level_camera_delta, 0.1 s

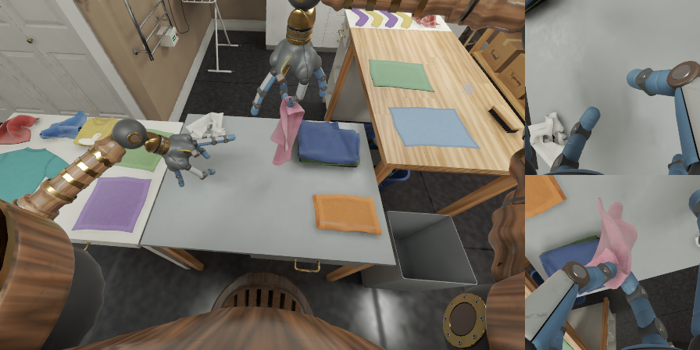R 85 448 544, 0 100 0, -36 0 93, 0, tips 0 -5 178, 116 0 177, 7 15 178, -115 0 177. L -203 669 465, 55 80 22, 38 -2 -92, 55, tips 0 37 179, 143 0 160, 0 -38 179, -144 0 159. Base. Head 5 58. Camera 1672, 0 85 53, 100 0 0

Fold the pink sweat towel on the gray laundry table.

R501501498500515500500t500530476i500500500m493456464r500500500 L509494500504501491499t500500500i503500497m500500500r498500498 B500500500 E500500
